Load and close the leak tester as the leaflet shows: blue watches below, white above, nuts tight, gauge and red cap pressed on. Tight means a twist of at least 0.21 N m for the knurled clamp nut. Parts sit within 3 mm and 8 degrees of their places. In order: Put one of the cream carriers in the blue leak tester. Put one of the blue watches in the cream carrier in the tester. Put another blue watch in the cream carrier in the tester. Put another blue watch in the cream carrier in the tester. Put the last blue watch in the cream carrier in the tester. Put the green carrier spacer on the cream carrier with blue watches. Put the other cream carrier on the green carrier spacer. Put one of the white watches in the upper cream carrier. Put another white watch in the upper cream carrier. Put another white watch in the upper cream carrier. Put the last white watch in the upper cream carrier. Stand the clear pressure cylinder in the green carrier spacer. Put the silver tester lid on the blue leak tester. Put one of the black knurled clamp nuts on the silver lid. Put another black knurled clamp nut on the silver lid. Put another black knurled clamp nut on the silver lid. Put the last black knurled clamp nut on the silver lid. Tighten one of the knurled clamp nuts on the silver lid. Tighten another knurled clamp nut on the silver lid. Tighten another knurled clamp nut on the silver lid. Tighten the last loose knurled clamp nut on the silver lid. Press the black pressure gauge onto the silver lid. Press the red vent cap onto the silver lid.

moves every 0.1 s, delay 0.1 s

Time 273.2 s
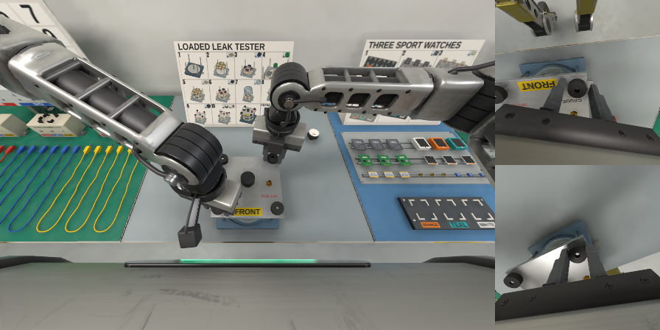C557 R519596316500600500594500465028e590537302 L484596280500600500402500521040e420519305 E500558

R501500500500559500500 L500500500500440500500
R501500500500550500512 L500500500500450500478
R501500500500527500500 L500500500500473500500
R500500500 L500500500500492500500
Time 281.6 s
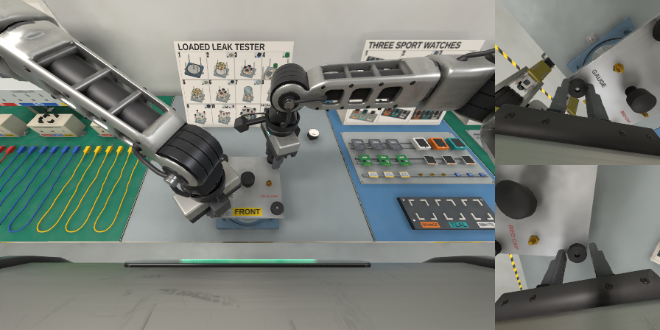C557 R519596316500600501460499592040e589532303 L484596281500600500583500556028e424510305 E500558

R500500500500441499500 L500501500499559501500
R500500500500441499500 L500501500500559501500e507493500
R500500500500441500500 L500501500500559500500
R500500500499441500500e499492501 L500501500499560501500
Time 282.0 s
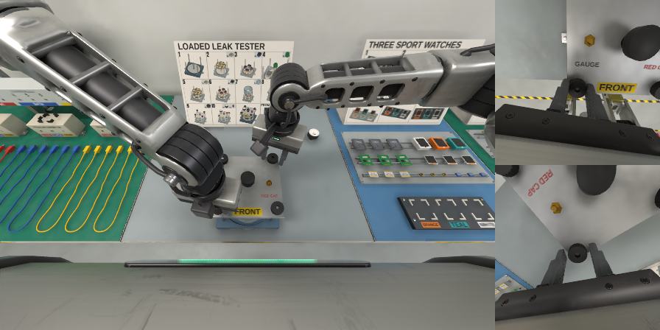C557 R519596316500600501404500526040e589530303 L484596281500600500596500471028e426506305 E500558

R500500500499441499500 L500501500500560501500
R500500501500440500500 L500501500500559500500e506492499
R500500500500440500500 L500501500500559500500
R500500500500450500477 L500501500500550500512
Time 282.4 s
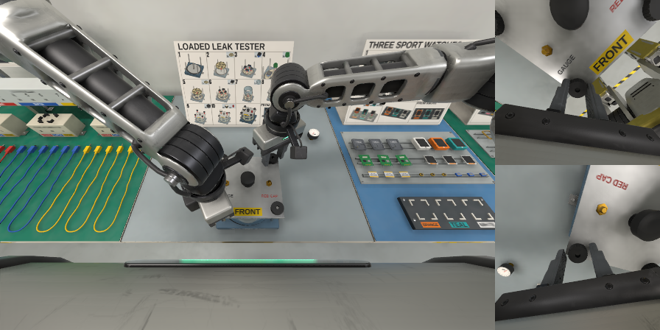C557 R519596316500600500420500441040e588527304 L484596281500600500536500407028e428503304 E500558

R500500500500473500500 L500501500500527500500
L500501500500508500500
hold
R501500501500510500500 L500499500500490500500
